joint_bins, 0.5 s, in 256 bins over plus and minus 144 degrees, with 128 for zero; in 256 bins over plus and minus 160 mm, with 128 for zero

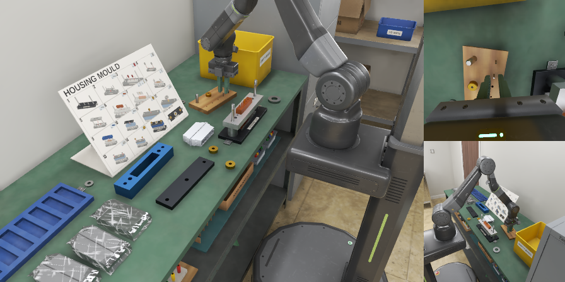R joints 14 50 87 0 43 -104, 537 -183 49, -1 0 -100, -100 0 1, 17. Torso joints 520. Base. Camera -60 1014 761, 39 -71 -59, -88 -47 -2

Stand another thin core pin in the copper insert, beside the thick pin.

128 129 128 128 126 128 38 128 128 128 128
